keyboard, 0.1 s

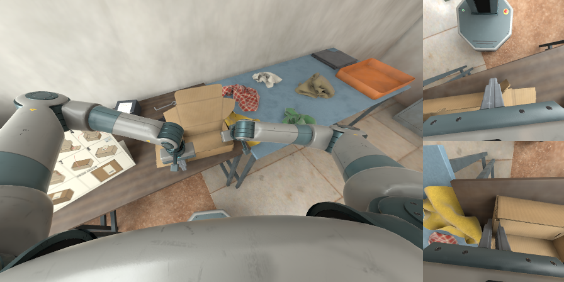R 90 646 446, -13 87 48, -96 0 -27, 9. L -130 630 261, 0 100 0, -96 0 -27, 0. Base. Head -6 57. Camera 678, 0 84 54, 100 0 0

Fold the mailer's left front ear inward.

R> x2 L> a10 f3 w11
